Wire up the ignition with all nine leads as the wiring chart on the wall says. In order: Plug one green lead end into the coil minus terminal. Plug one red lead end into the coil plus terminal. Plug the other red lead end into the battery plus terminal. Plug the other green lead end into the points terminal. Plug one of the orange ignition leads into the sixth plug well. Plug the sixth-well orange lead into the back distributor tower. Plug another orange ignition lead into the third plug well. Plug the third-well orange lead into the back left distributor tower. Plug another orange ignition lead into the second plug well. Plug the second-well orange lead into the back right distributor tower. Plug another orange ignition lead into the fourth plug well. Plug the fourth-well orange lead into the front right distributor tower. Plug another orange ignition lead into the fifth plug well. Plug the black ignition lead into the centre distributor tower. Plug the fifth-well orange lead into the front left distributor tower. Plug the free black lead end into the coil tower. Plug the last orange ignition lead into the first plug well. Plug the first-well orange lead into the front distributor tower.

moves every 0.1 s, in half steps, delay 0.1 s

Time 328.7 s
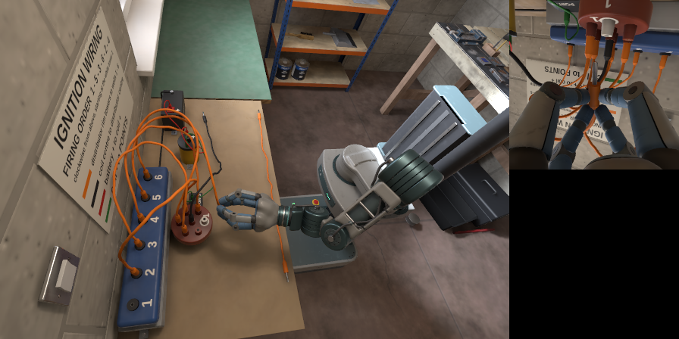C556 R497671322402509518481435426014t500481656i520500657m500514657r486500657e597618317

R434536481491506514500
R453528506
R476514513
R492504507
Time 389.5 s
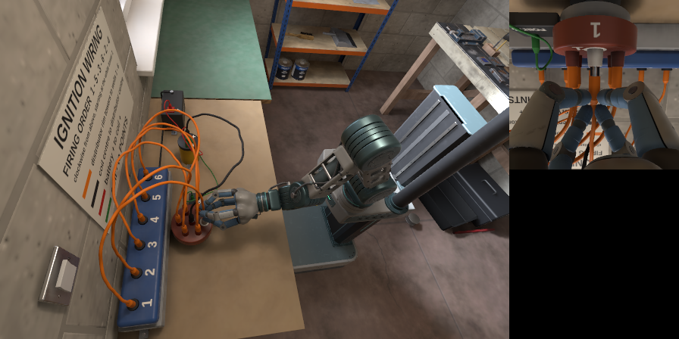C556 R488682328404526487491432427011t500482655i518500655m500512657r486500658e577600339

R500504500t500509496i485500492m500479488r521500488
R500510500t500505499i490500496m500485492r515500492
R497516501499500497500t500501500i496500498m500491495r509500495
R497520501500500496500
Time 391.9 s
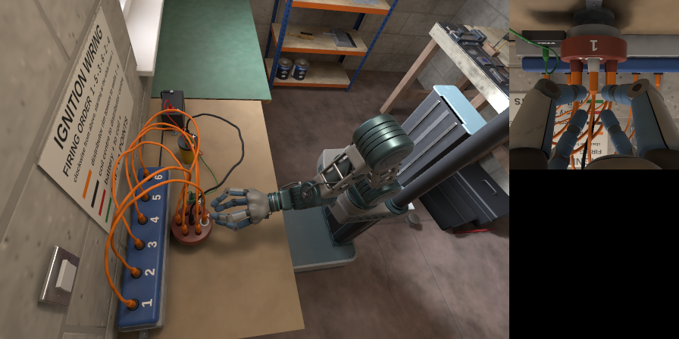C556 R502683329406531488487433427035t500473658i527500658m500527658r473500658e590596340

R602480487504500473500e662468523
R597484482505500467500e652474522
R587488484505500467500e631482523
R570490487505500471500e599490521
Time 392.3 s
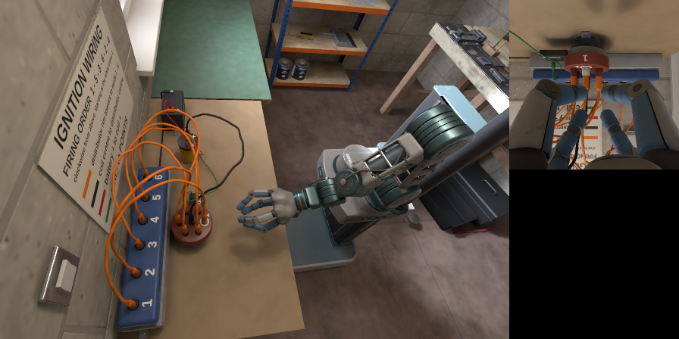C556 R522680326414550488475439425034t500474658i527500658m500527658r474500658e621591345

R554492490504502478500e567496517
R525496494502502487500
hold
R499500502
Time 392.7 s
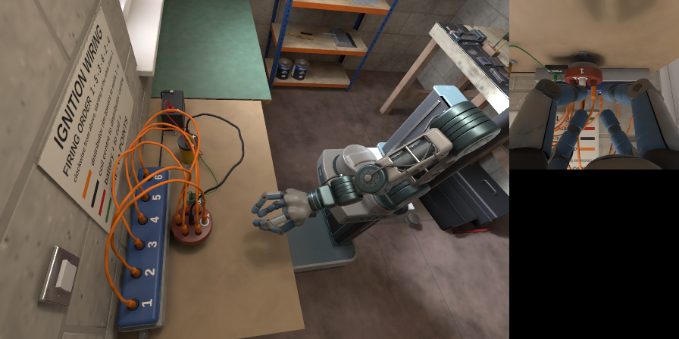C556 R529679324420559489468443424034t500474658i527500658m500527658r474500658e630590347

hold
hold
hold
hold
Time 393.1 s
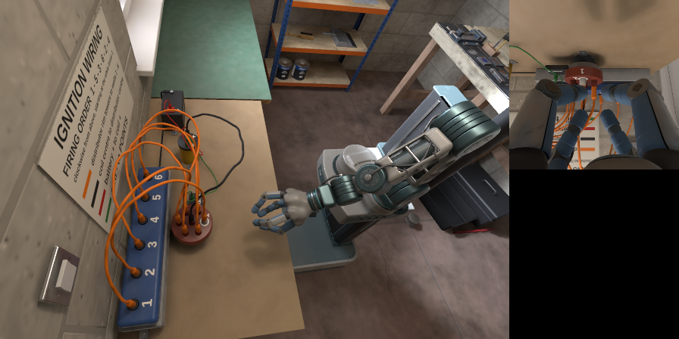C556 R529679325420559489468443424034t500474658i527500658m500527658r474500658e630590347

hold
hold
hold
hold
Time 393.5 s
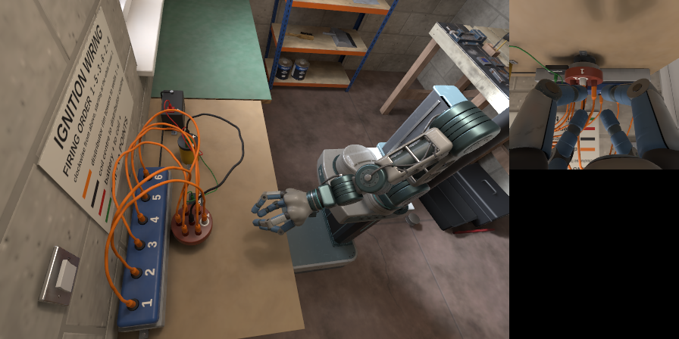C556 R529679325420559489468443424034t500474658i527500658m500527658r474500658e630590347

done
